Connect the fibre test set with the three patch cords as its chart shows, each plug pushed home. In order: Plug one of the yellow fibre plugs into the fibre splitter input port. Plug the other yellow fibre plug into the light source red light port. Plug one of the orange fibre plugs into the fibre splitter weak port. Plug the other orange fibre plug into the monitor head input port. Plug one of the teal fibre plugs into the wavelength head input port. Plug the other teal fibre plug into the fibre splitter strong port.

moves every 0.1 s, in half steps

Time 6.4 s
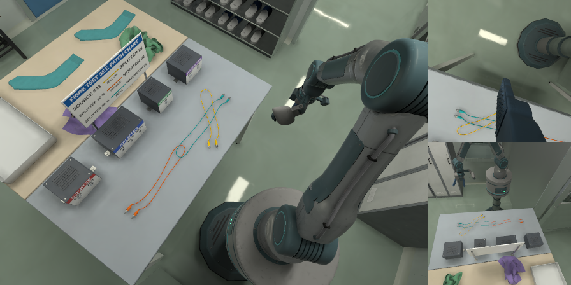C567 R591700361500600500450501413090e577565298

R501498497
E509505
E531517
E564535
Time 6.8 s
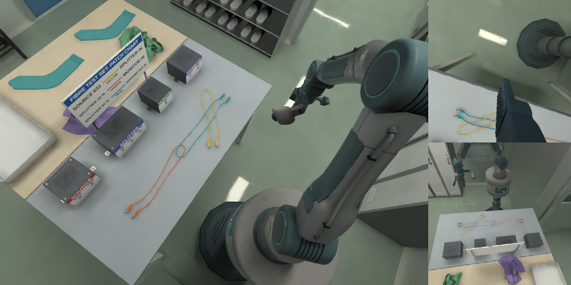C567 R591700361500600500450500413090e577565298

E598554
E626570
E642579
E646581
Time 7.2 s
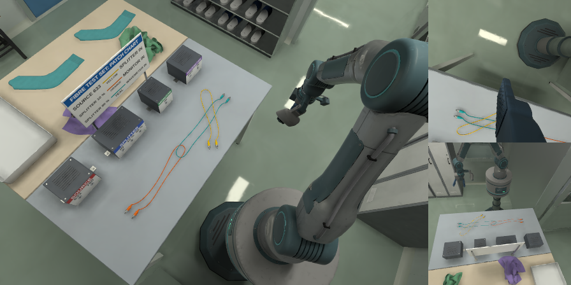C567 R591700361500600500450500413090e577565298

E636575
E613563
E579544
hold
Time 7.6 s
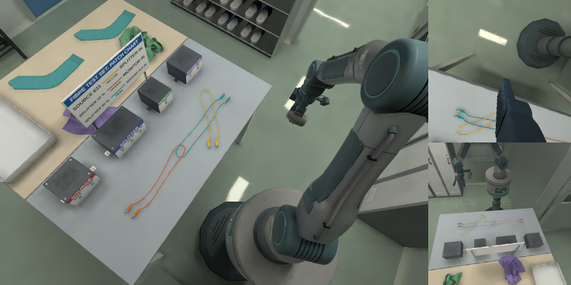C567 R591700361500600500450500413090e577565298

hold
hold
hold
hold
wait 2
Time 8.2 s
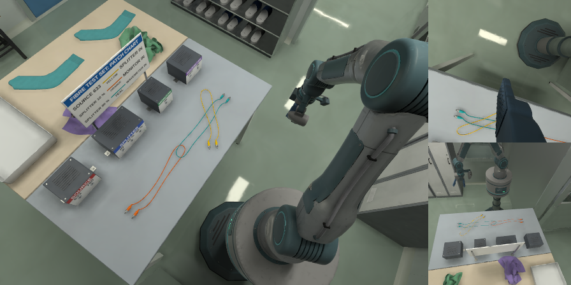C567 R591700361500600500450500413090e577565298

B501498500
B502490500
B505478500
B508465500
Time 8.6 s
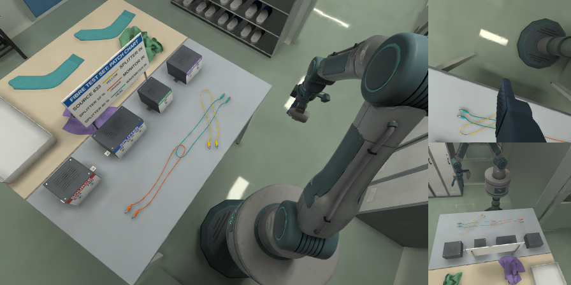C567 R592700366500600501450501413090e578565303

B511455500
B513447499
B514441499
B515438499
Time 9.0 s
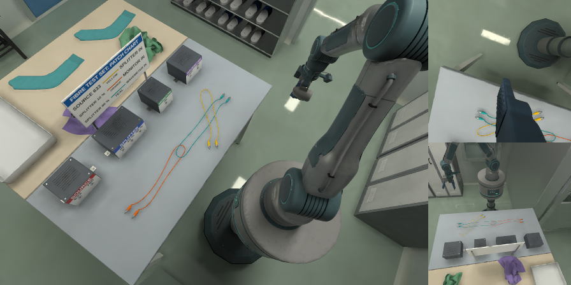C567 R599701390500600500450501413090e585565324

B515438500
B515440500
B513445500
B511453499
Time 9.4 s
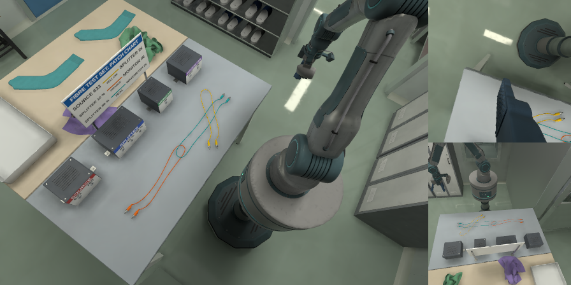C567 R606701411500600500450500413090e592565348

B509463499
B506474500
B503487500
hold
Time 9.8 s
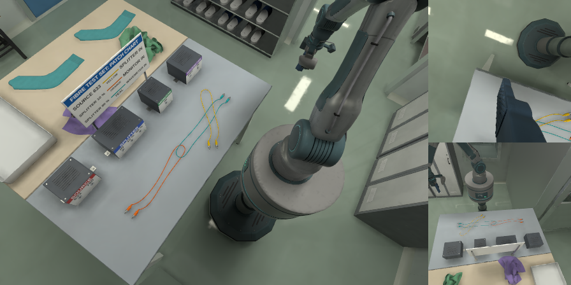C567 R609701423500600500450500413090e595565359

hold
hold
hold
hold
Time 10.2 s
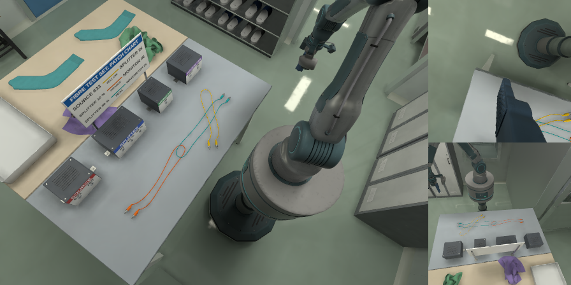C567 R609701422500600500450500413090e595565360

hold
hold
R501498497
R503500501502500499500
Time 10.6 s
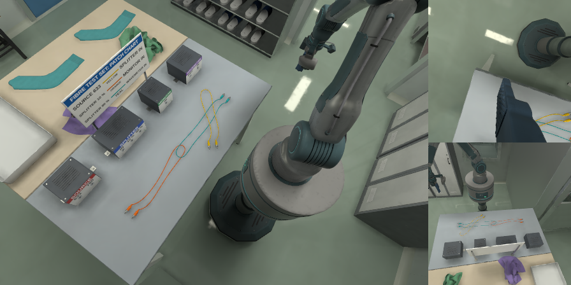C567 R609701422500600500450501413090e595565360

R505502504502498496500
R508506509505498493500
R510510517507496489500
R510514525509494488500
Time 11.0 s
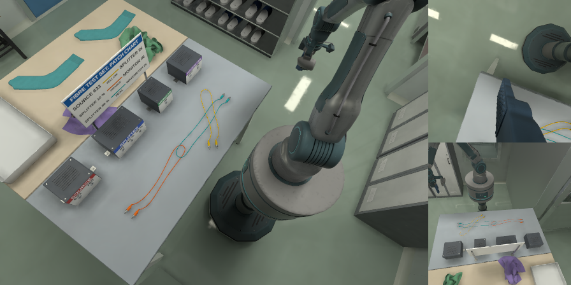C567 R611703426506600504452507412090e595566361

R506516535513492486500
R502518545517490486500
R495518553522488486500
R482520560524484489500
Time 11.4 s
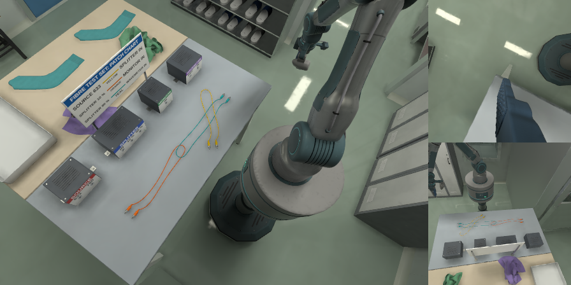C567 R611707436515597517461522411090e593569366

R464520566528480492500
R447522569529476499500
R422524565529474506500
R398526558528470514500
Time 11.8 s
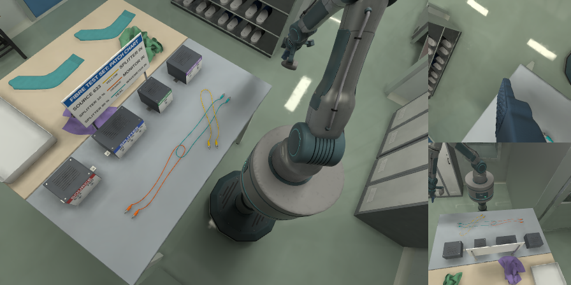C567 R597713451510592538476539411090e589573372

R371528542521464522500
R350532522515462529500
R334536493507460537500
R323538462497456543500
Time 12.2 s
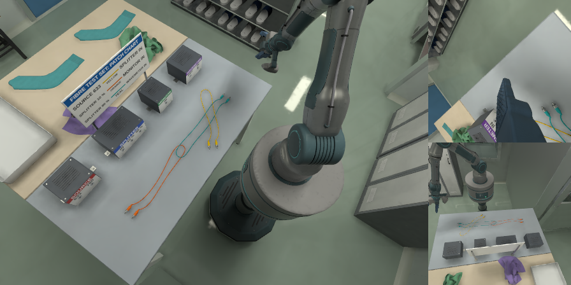C567 R565720454479587544492543410090e582579379

R320536430488452543500
R322536404479446540500
R331536385474438536500
R346538371471432530500
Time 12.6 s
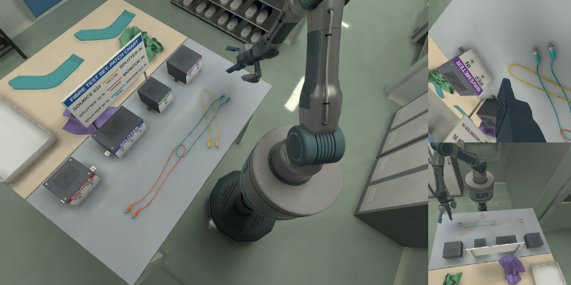C567 R529728435445582515520530407090e573587386

R367538361469426525500
R396538354469424520500
R427536352467424514500
R456530354467428509500
